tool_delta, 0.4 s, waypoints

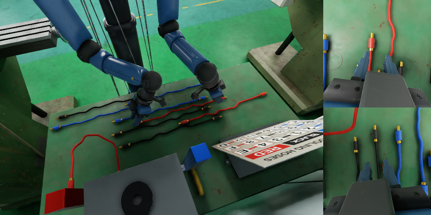R -145 594 276, -43 86 -29, -39 12 91, 29. L 259 606 400, 48 88 8, 19 -2 -98, 36. Base. Camera 667, -3 87 50, 100 4 0

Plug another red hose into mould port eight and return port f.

R481511500495500510500 L529484518508502491500 B500500500
